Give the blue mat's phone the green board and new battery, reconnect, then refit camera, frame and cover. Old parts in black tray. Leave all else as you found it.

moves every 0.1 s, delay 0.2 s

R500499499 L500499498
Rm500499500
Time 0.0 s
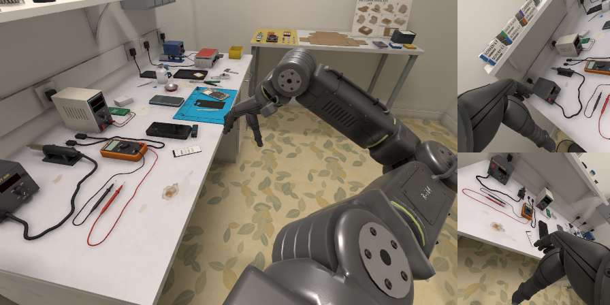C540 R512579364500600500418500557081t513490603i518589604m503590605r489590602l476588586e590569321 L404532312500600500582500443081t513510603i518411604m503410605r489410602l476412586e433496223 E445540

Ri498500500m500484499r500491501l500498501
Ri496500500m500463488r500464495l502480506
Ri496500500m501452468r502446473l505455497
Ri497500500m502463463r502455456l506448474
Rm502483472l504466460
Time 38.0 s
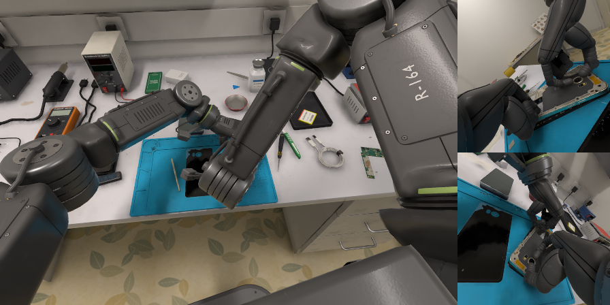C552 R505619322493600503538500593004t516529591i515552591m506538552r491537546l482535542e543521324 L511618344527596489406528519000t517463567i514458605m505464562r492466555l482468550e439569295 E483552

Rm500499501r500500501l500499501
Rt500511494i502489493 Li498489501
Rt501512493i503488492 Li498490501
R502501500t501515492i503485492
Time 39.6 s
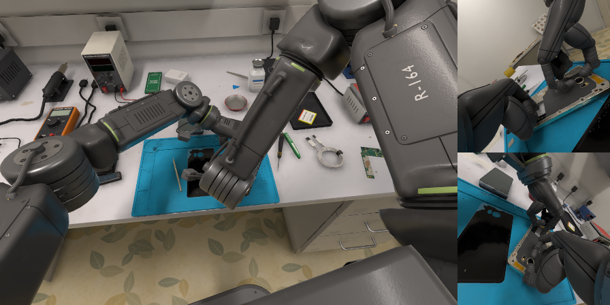C552 R506619322493600503538500593004t516527591i519550592m506538552r491537547l481535543e543521324 L511618344527596489406529519000t517463567i513450607m505464562r492466555l482468550e439570295 E483552

Rt503517490i503484490 L500496499i500502499
L500493499i500502499
Rt503519488i504482488 Li500502499
Rt504522486i505480486 Li501504499
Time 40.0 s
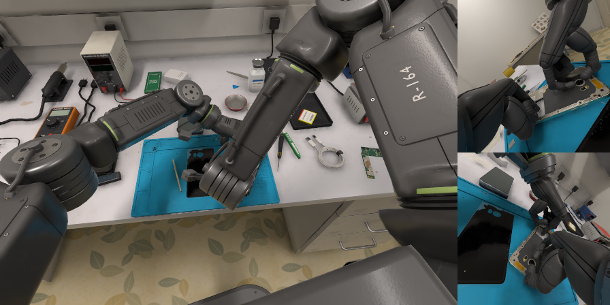C552 R505620322492600503537500593004t514527591i515551592m506538553r491537547l481535543e543522323 L511618343526596489406528520000t517463567i513454606m505464562r492466555l482468550e438569295 E483552

Rt504524484i505479484
Rt505526481i506477481
Rt505526480
hold
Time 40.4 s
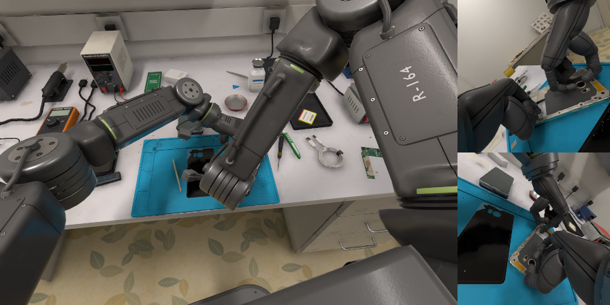C552 R506620322492600503537500593004t514527591i515551592m506538553r491537547l481535543e543522323 L511616343526596489406528520000t517463567i515459605m505464562r492466555l482468550e438568295 E483552

R500499499
hold
hold
R500500499
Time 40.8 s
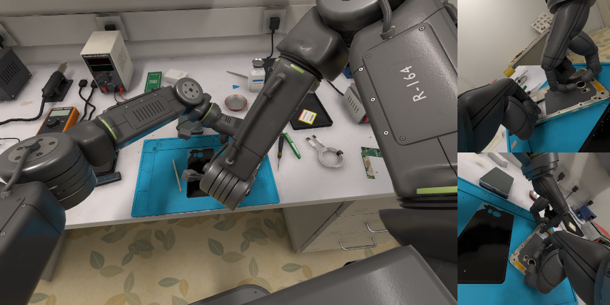C552 R506620321492600503537500593004t515528591i515551592m506538553r491537547l481535543e543521323 L511616343526596489406527520000t517463567i515459605m505464562r492466555l482468550e438568295 E483552

Rt504524483i505478483
R500501499t501512494i502488494 L499490499
R500502499500500500500t500499500i499500500 L497478499
Ri500501500 L482471504501500500500
Rt500498500i500502500 L462473510502500500500
R500498499t500497500i500503500 L444478516503500499500e475487497
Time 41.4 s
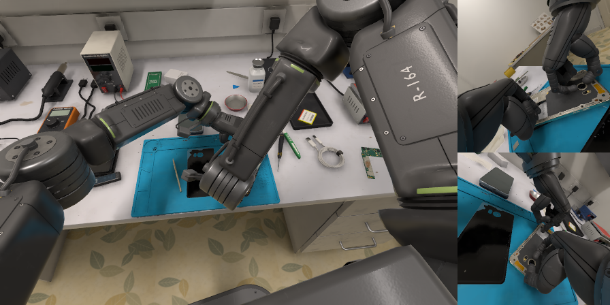C552 R506620321492600503537500593004t514528591i515551592m506538553r491537547l481535543e543521323 L511614343526596489406527520000t517463567i515459605m505464562r492466555l482468550e437567295 E483552

R500493499t500495500i499505500 L434481519
R498483503500496500500t499488500i498511500m500499504r500498502l501499503 L433483520503499499500
R497474508500490499500t499491501i499508500m500500505r500497504 L435484519
R494475516501479499500t499495500i499505500m500500505r500499504l501498505 L447491514
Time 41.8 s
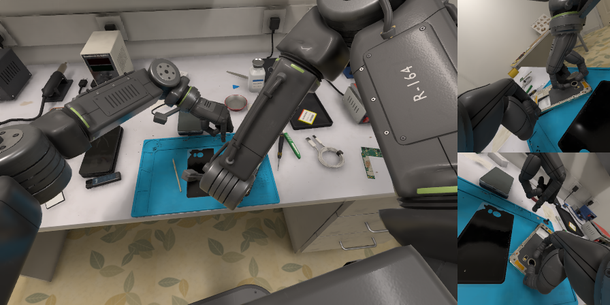C552 R506619321492600503537500593008t515525591i515554592m506538553r491537547l481535543e543521323 L497606347526596492406528520000t517463567i515459605m505464562r492466555l482468550e430563294 E483552

R491482525501469499500m500500505r500498504l500499502e535488495 L464499509501500500500e498496500
R490490530501462498500t500501499r500499505e549506502 L480504504
R492494531501458498500i500499500m499499504l500500501e560520504
R495496526502456498500e568529504
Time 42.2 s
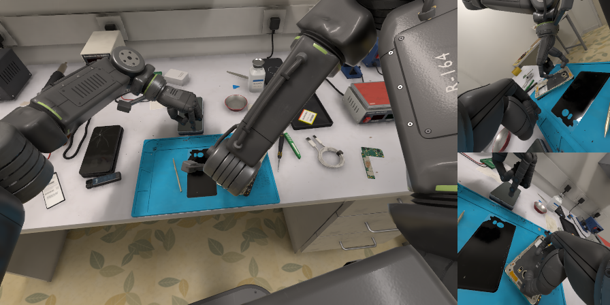C552 R504613326493600502520499598020t514517591i514561592m506537559r492535551l482533547e550515321 L479603353527596494406528520000t517463567i515459605m505464562r492466555l482468550e425561293 E483552

R499497521502456499500e568532499
R503497514502456499500l500500501e566533494
R507497508502456499500l500500501e564532488
R511497502502456499500l500500501e558529484 L500500499
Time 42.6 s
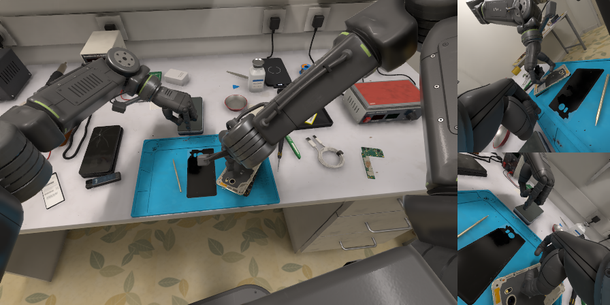C552 R501611334495600500474499597018t514518590i514560592m505536562r492533555l482533548e569522322 L476604353527596494406528520000t517463567i515459605m505464562r492466555l482468550e425560292 E483552

R515497495502456499500l501500501e551524481
R517497490502457499500e544518480
R517497486502459499500e538514480
R514501487502466500500l500500501e526512485
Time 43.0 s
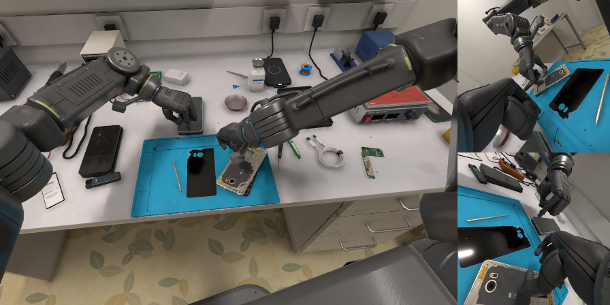C552 R504610336498600499432499574018t514518590i514560592m505536562r492533555l482533549e588530318 L476604354527596494406528520000t517463567i515459605m505464562r492466555l482468550e425560292 E483552

R509506490501476500500e515511492
R505507494
R502506496500494500500
hold
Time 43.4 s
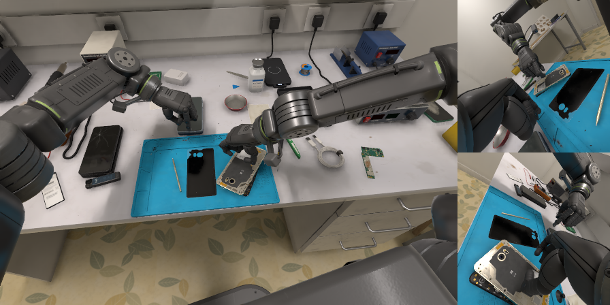C552 R509610333498600500409498542018t514518590i514560592m505536562r492533555l482533550e598535312 L476604354527596494406528520000t517463567i515459605m505464562r492466555l482468550e425560293 E483552

hold
hold
hold
hold
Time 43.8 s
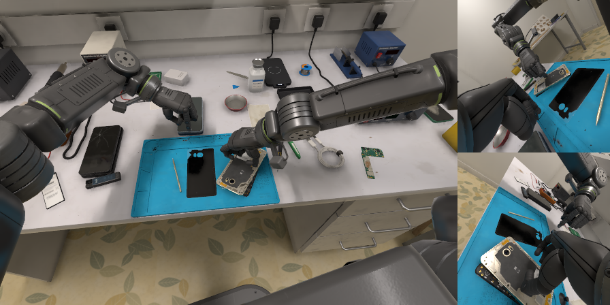C552 R510612332498600500407498537018t514518590i514560592m505536562r492533555l482533550e599536312 L476604354527596494406528520000t517463567i515459605m505464562r492466555l482468550e426560293 E483552

hold
R498499498
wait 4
Ri500501501
Rt501498505i500505506m500500506
Rt500489512i501514512m499507523
Rt502478514i504523512m499530539
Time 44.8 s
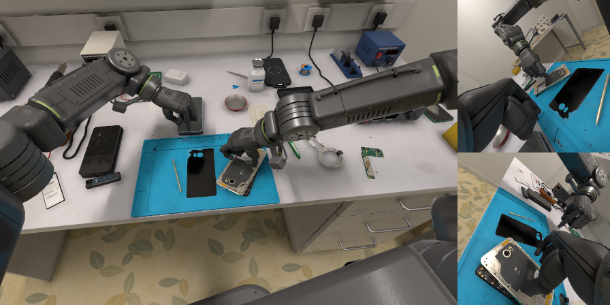C552 R510612332498600500407498537018t514518590i514561592m505536562r492533555l482533550e599536312 L476604354527596494406528520000t517463567i515459605m505464562r492466555l482468550e426560293 E483552

Rt501475508i505522506m500543536
Rt498483502i505511502m500543520
Rt498491498i503505499m502527504
Rm501515500
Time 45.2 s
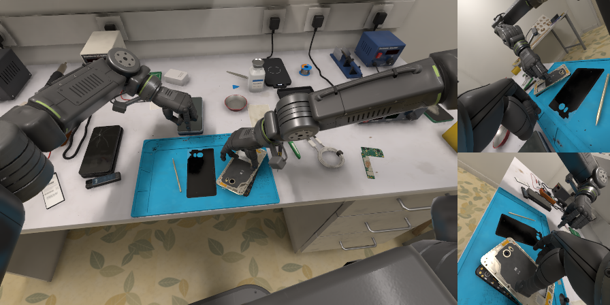C552 R510612332498600500407498537061t515498605i517584605m503559601r492533555l482533550e599536312 L476604354527596494406528520000t517463567i515459605m505464562r492466555l482468550e426560293 E483552

hold
hold
hold
hold
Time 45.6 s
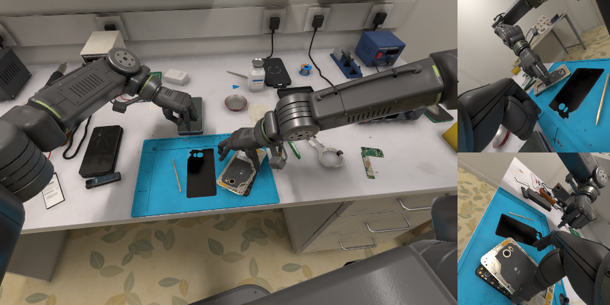C552 R510612332498600500407498537081t513490603i519587605m505588606r492533555l482533550e599536312 L476604354527596494406528520000t517463567i515459605m505464562r492466555l482468550e426560293 E483552

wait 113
R501503498500503499500
R502508498501507499500e502514501
R503513498501510500500e505522500
R504515499501510500500e506526499
R503515499e505525499
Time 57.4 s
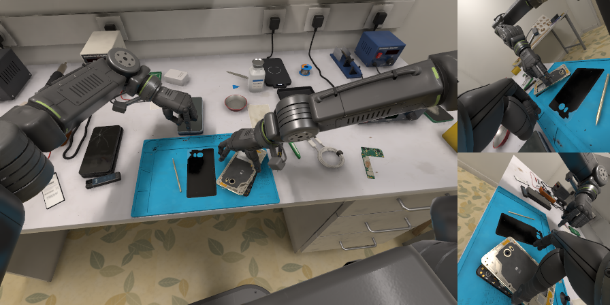C552 R510613331499600500408499540081t513489603i519587605m505589606r492533555l482533550e599537312 L476604354527596494406528520000t517463567i515459605m505464562r492466555l482468550e426560293 E483552

R502513499e502519500
Re501512500
R500504499
hold
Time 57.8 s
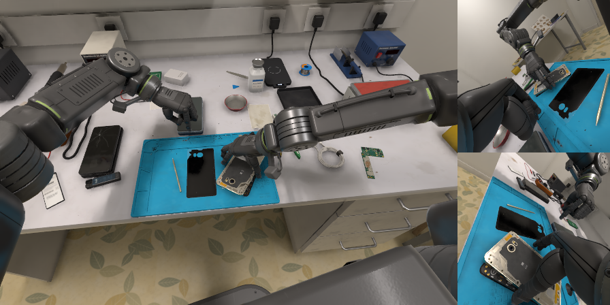C552 R511618331499600501412499547081t513489603i519587605m505589606r492533555l482533550e601545312 L476604354527596494406528520000t517463567i515459605m505464562r492466555l482468550e425560293 E483552

hold
hold
hold
Rm501500499
hold
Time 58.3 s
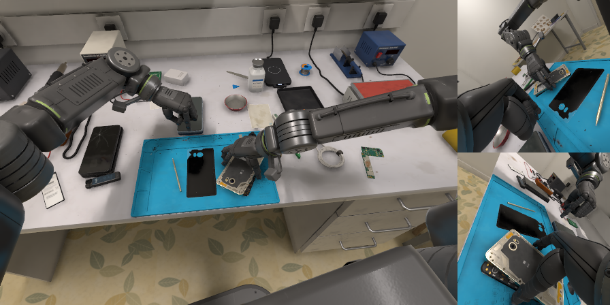C552 R511619331499600501412498548081t513489603i519587605m505590605r492533555l482533550e601546312 L476604354527596494406528520000t517463567i515459605m505464562r492466555l482468550e426560293 E483552

hold
Rt500506501i500498500m500497500
Rt500510502i500493501m500492501
Ri501489500m500486501
Rt500505501i501497500m500498501
Rt500510502i500502500m500500501l500500499
Rt500516502i499501500m500500501r500500498l500500498
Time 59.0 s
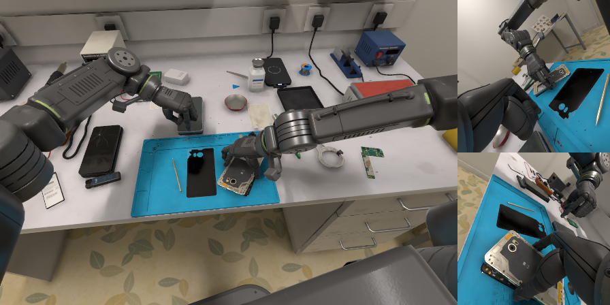C552 R511619331499600501412498548077t513494604i520582607m505584605r492533555l482533550e601546312 L476604354527596494406528520000t517463567i515459605m505464562r492466555l482468550e426560293 E483552

Rt501517502i499497501m500498500l501500498
Ri499493502m500496500r500500497l501500498
Rt501514501i500492502m500495500l501501498
Rr500500498
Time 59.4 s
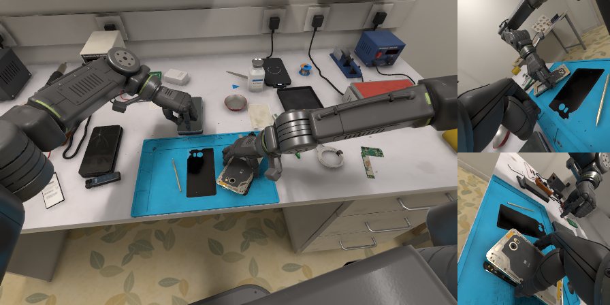C552 R511618331499600501412498548073t513498605i519584606m506583606r492533554l482533548e601546312 L476604354527596494406527520000t517463567i515459605m505464562r492466555l482468550e425560293 E483552

Rr500500498l500500498
hold
Rr500500498l500500498
hold
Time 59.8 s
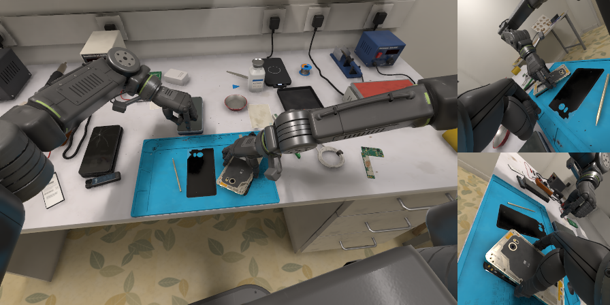C552 R511619331499600501412498548073t513498605i520583606m506583605r492533551l482534546e601546312 L476604354527596494406528520000t517463567i515459605m505464562r492466555l482468550e426560293 E483552

hold
Ri499492501r500501498l500501498
hold
hold
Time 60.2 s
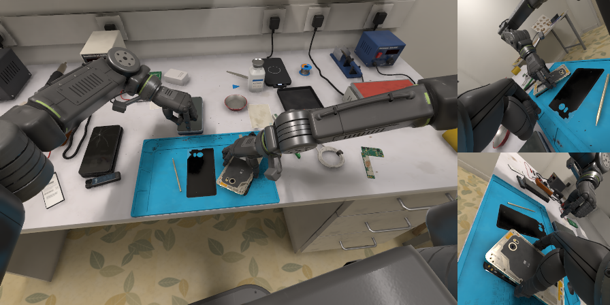C552 R511619331499600501412498548073t513498605i520583606m506583605r492533549l482534545e601546312 L476604354527596494406528520000t517463567i515459605m505464562r492466555l482468550e425560293 E483552

R497490499
R493482499500497500500r500501499
R477480497500489500500
R460485495500479500500
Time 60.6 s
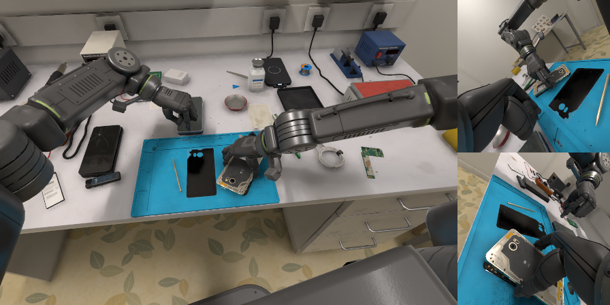C552 R511618331499600501412498548072t513498605i519582606m506583605r492534548l482535543e601546312 L476604354527596494406528520000t517463567i515459605m505464562r492466555l482468550e425560293 E483552

R446492494499472500500
R440497493499469500500r499501500e438478532
R446502494499473501500
R456506494500478501500
